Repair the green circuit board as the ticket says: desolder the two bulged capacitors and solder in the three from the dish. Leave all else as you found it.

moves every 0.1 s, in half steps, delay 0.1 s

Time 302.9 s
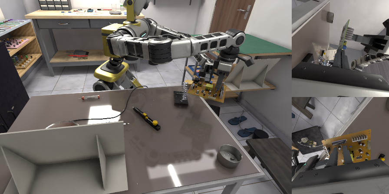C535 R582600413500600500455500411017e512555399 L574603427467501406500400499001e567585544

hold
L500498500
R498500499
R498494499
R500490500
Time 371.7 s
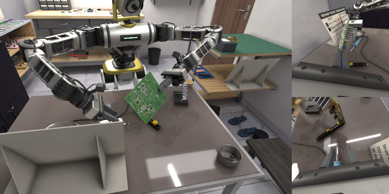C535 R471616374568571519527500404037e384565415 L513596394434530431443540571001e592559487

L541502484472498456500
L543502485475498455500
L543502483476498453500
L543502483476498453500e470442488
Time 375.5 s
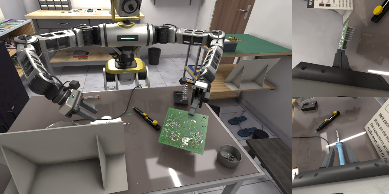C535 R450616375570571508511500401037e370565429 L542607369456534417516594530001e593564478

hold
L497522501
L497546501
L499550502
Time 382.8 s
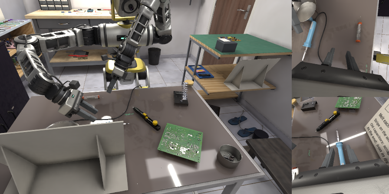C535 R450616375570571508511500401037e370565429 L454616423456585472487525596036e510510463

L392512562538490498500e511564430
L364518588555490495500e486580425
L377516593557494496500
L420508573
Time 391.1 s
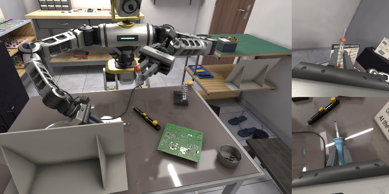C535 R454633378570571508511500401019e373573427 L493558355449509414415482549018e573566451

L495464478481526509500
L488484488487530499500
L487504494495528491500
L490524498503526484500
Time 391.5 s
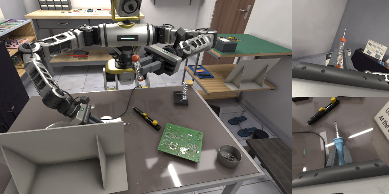C535 R454633378570571508511500401019e373573427 L492552351433496426427486567018e571557451

L493542501509524480500
L496554505514522475500
L500562504517518473500e462466491
L505564504520514472500e468480489
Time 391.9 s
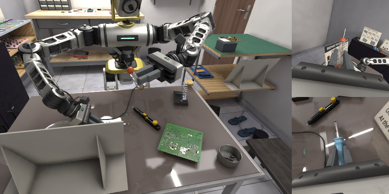C535 R454633378570571508511500401019e373573427 L491560351422510438437491577018e562540450

L511568505522512473500e472490489
R501500503 L515568505523508473500e476496489
R506498511 L522568506523504473500e478496490
R512492526 L525566507523502473500e481500489
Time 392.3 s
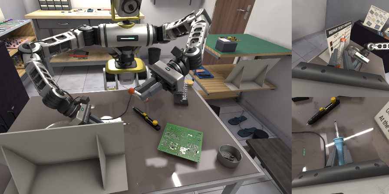C535 R454633378570571508512500401019e372573427 L493576353423539450442491581018e556538448

R516484532 L530560507523500473500e485504491
R516474532 L533560509523500473500e485506491
R515462525501502503500 L537558511523498473500e486506491
R514450513502506505500 L539554512523496473500e486506491
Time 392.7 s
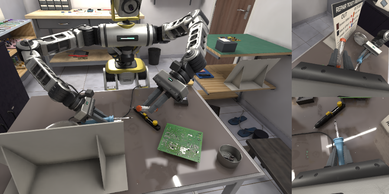C535 R458629385570571508511500401019e370571429 L501590354433562459441488580018e553538446

R513438500503512508500 L541550511523494473500e486508491
R514432489502516510500 L543546511523492475500e486508491
R526442486502518514500 L544542514523490475500e488506492
R541456484504522515500 L548540516522490473500e492508494
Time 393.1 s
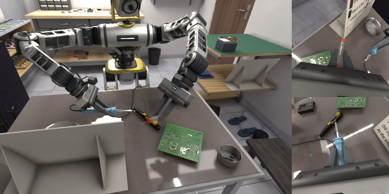C535 R461615384565576502501502400019e370562429 L510601357449580469434487574018e550540444

R553468481505526518500 L550536515521488474500e493510492
R563478479506530520500 L550534517522488477500e489510495
R567484479506530520500 L551528519521486474500e490508493
R567486479504530520500 L551524519521486474500e491510496
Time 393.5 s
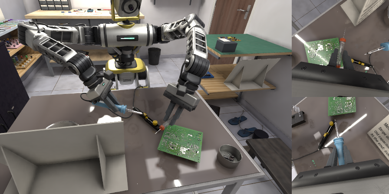C535 R473609380553584494480506402019e382551423 L521609361468592479425489566018e548542442

R569484479504530520500 L552520522521484474500e493512492
R569484479504530520500 L553520525521484474500e496514494
R567484480506530520500 L551516524518484475500e496514494
R567484480506530520500 L544510523517484477500e494512495
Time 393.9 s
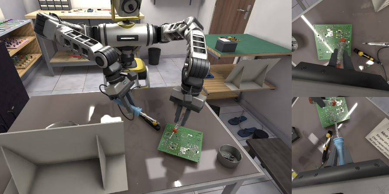C535 R487606376540591488461505408019e404542419 L531613365487599490418495556018e547545441

R566486482505530518500 L528506515511488485500
R563490483503528517500
R544508490503520512500
R524526496501510507500
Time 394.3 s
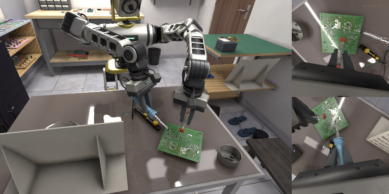C535 R502604371521597485439501421019e429541419 L538614368498600497413500549018e546546440

R506522496499504502500
R501508498
hold
hold
R504510495 L503508499
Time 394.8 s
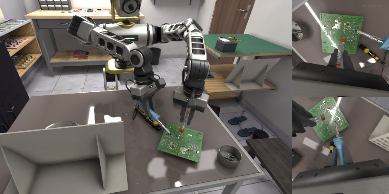C535 R504607371519597485437500423019e435544420 L538614368498600497413500549018e546546440

R510522493 L502518501
R511528492 L500524500e508516497
R511526492 L500522500e512520499
R509526491 L500522500
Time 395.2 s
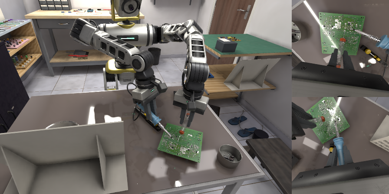C535 R506611369519597485437500423019e437547419 L538618368498600497413500549018e547548440

R508524493 L500520500
R504514495 L500512500
L500504500
hold
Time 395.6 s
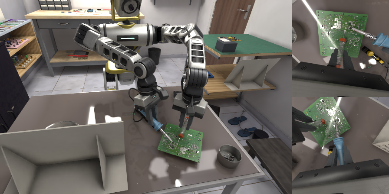C535 R507616368519597485437500423019e440551419 L538622368498600497413500549018e548551439

hold
hold
hold
L500498500
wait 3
R501506498
R502510496498502499500 L501500503e507504499
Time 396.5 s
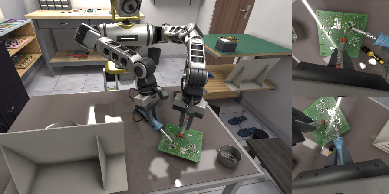C535 R507616368519597485437500423019e440551419 L538621368498600497413500549018e548551439

R504514497 Le509506500
R503512499
R501508498
hold
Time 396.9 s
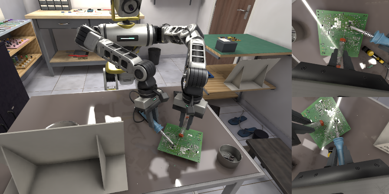C535 R508618367520597483436500423019e440552419 L538621368498600497413500549018e549551440

hold
hold
hold
hold
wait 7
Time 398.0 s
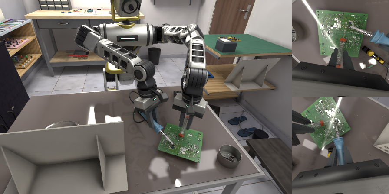C535 R508618367520596483436500423019e440552419 L538621368498600497413500549018e549551440

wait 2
L501502498
L498508495
L496514494
L496514494
L499508493e498518495
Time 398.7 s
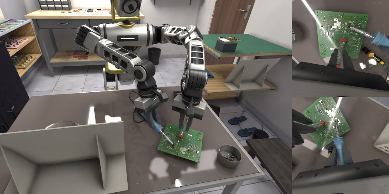C535 R508618367520596483436500423019e440552419 L538623367498600497413500549018e548553439

L498506495e497520492
L498506495e494516495
R499504502501500503500
hold
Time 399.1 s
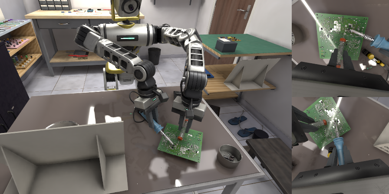C535 R508618367520596483436500423019e440552419 L537624366498600496413500549018e547556438

hold
hold
hold
hold
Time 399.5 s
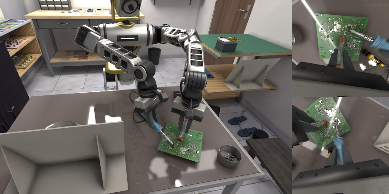C535 R508618367520596483436500423019e440552419 L537624366498600496413500549018e547556438

hold
hold
hold
hold
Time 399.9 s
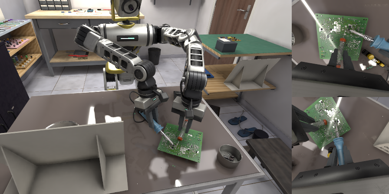C535 R508618367520596483436500423019e440552419 L537624366498600496413500549018e547556438

hold
hold
hold
hold
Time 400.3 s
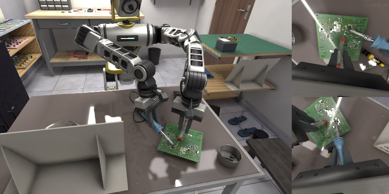C535 R508618367520596483436499423019e440552419 L537624366498600496413500549018e547556438

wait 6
L502500505
L504496511
L506490511e519494507
R497500501 L505488509e519496507
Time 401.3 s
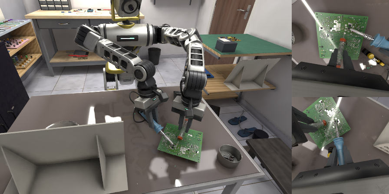C535 R508618367520596483436500423019e440552419 L537623367498600497413500549018e548555439

R496492503 L504492506e512498503
R496484505
R498484504
hold
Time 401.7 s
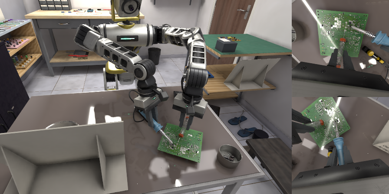C535 R507617368519597484436500423019e440551419 L538622368498600497413500549018e551555440

hold
hold
R500504500 L501500503501502498500
R502510501 L502500505
R504514502 L502500505
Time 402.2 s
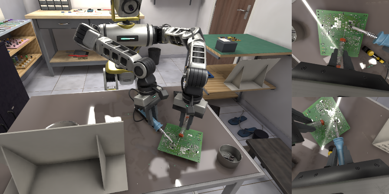C535 R507616368519597484436500423019e439550419 L538621368499600497413500549018e551554440

R505512503501500498500
R503508504
R499504502
hold
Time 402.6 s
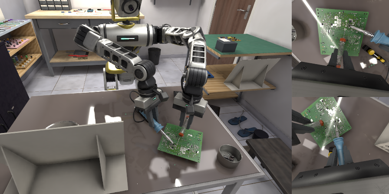C535 R508618368521596483436500423019e439551419 L538621369499600497413501550018e552554440

hold
hold
hold
hold
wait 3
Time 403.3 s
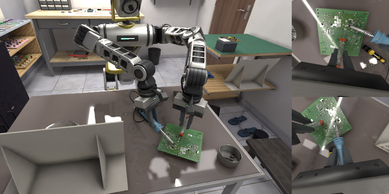C535 R508618368521596483436500423019e439551419 L538621369499600497413500550018e552554440

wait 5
L501502498
L500508496
L496514494
L496514494
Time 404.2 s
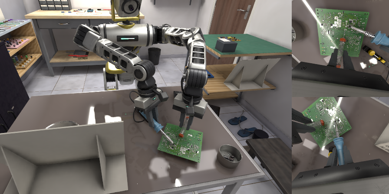C535 R508618368521596483436500423019e439551419 L538622369499600498413500550018e551555440

L496510494
L496508494
L496508494
hold
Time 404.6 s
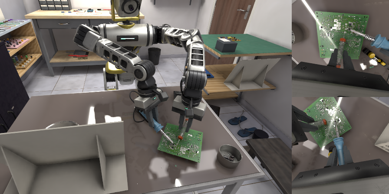C535 R508618368521596483436500423019e439552419 L538623367499600496413501550018e550556439

hold
hold
hold
hold
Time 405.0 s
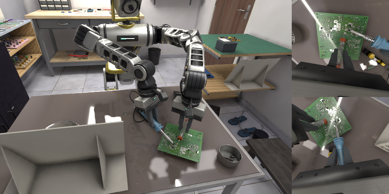C535 R508618368521596483436500423019e439552419 L537624367499600496413501550018e549557439

hold
hold
hold
hold
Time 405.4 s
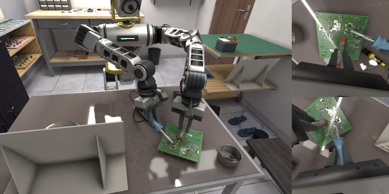C535 R508618368521596483436500423019e439552419 L537624367499600496413501550018e549557439

hold
hold
hold
hold
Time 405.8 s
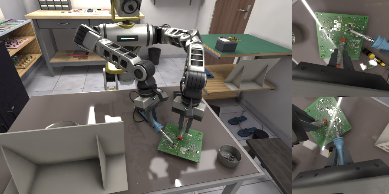C535 R508618368521596483436500423019e439552419 L537624367499600496413501550018e549557439

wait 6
L501506503
L501502507
L504496511
L507490512
